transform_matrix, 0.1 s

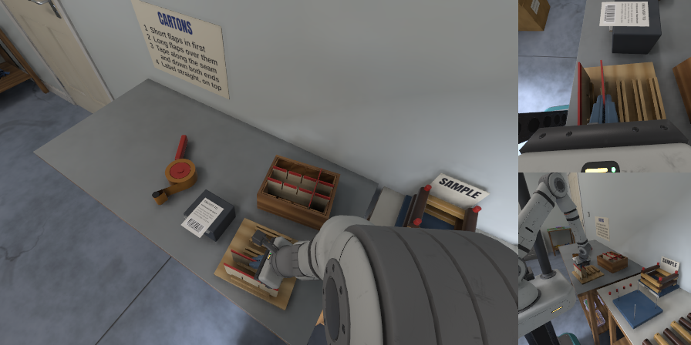R -189 414 86, -55 3 -84, 6 100 0, 2. Base. Head 111 53. Camera -103 219 786, -21 56 -80, 93 36 0
matrix: -0.834 0.063 -0.548 -0.189 0.053 0.998 0.033 0.414 0.549 -0.002 -0.836 0.086; gripper: 0.002
base: 0.000 0.000 0.000
head: 1.937 0.933

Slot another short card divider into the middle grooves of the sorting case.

matrix: -0.834 0.063 -0.548 -0.189 0.053 0.998 0.034 0.414 0.549 -0.001 -0.836 0.104; gripper: 0.000
